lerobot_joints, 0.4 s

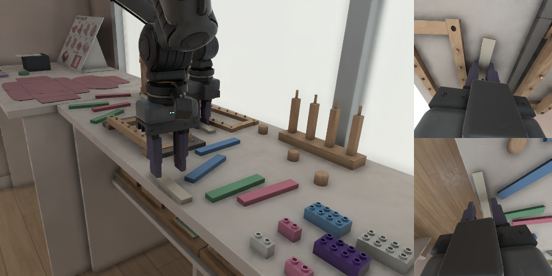R joints -15 50 -51 104 -26 -51 1, 139 -257 46, 0 0 -100, 100 -8 0, 38. L joints 22 -4 -50 45 -28 -60 -20, 387 -21 14, 0 0 -100, -100 8 0, 21. Torso joints 697. Base. Camera -133 -715 308, 58 73 -36, 79 -61 2
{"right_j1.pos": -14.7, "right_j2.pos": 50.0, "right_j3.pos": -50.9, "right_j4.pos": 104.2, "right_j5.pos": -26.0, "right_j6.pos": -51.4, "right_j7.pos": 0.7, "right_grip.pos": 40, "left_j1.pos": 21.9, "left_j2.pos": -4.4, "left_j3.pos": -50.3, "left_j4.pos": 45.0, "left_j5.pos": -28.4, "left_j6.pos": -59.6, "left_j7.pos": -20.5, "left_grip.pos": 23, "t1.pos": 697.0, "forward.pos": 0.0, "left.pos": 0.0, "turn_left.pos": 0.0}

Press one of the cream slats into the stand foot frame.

{"right_j1.pos": -14.7, "right_j2.pos": 50.0, "right_j3.pos": -50.9, "right_j4.pos": 104.2, "right_j5.pos": -26.0, "right_j6.pos": -51.4, "right_j7.pos": 0.7, "right_grip.pos": 40, "left_j1.pos": 16.7, "left_j2.pos": -1.0, "left_j3.pos": -46.6, "left_j4.pos": 59.8, "left_j5.pos": -32.8, "left_j6.pos": -69.0, "left_j7.pos": -14.7, "left_grip.pos": 0, "t1.pos": 697.0, "forward.pos": 0.0, "left.pos": 0.1, "turn_left.pos": 0.0}
